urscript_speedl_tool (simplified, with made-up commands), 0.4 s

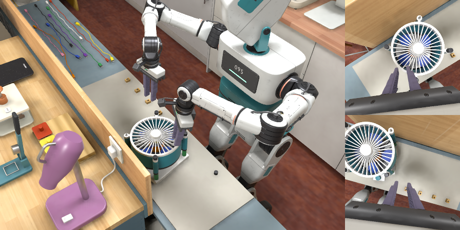R -91 1061 1131, -5 100 -5, -69 1 72, 32. L 23 1071 892, -14 99 -1, -21 -2 98, 27. Base. Camera 1272, 0 72 69, 100 -1 0

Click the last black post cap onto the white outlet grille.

right: speedl(in_tool([-0.012, -0.232, -0.022, 0.02, 0.09, -0.11]), a=5)
right: rq_move(192)
left: speedl(in_tool([-0.059, -0.230, 0.044, 0.01, -0.14, -0.14]), a=5)
left: rq_move(201)
set_base([0.000, 0.000, 0.000])
